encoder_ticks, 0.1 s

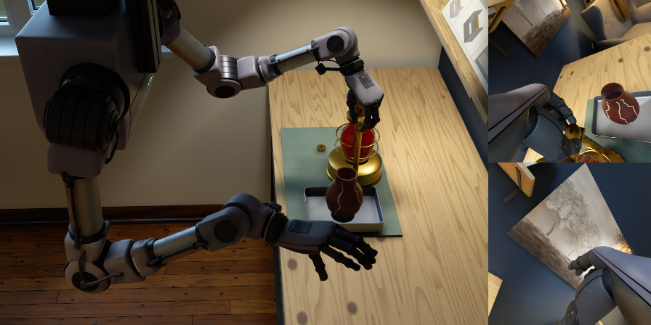R joints -11 2 130 156 42 -163, 505 -220 301, 65 -25 -72, 72 -12 69, 96, tips 15 -12 123, 26 105 124, 5 106 125, -16 106 122, -40 102 103. L joints 23 27 92 53 -87 -40, 552 361 231, 0 0 -100, -69 73 0, 20, tips 15 -30 124, 22 -66 125, 5 -64 125, -11 -40 59, -27 -38 54. Torso joints 571. Base. Camera 430 -1086 1230, -10 78 -62, 99 11 -2
1923,2074,3531,3821,2528,199,96,15,-12,123,26,105,124,5,106,125,-16,106,122,-40,102,103,2309,2360,3098,2652,1054,1588,20,15,-30,124,22,-66,125,5,-64,125,-11,-40,59,-27,-38,54,571,0,0,2048

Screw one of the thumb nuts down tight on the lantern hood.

1922,2076,3532,3822,2529,199,96,15,-12,123,26,105,124,5,106,125,-16,106,122,-40,102,103,2342,2363,3051,2706,1007,1485,5,16,-45,119,21,-58,123,5,-58,123,-11,-41,57,-27,-39,53,571,0,0,2048
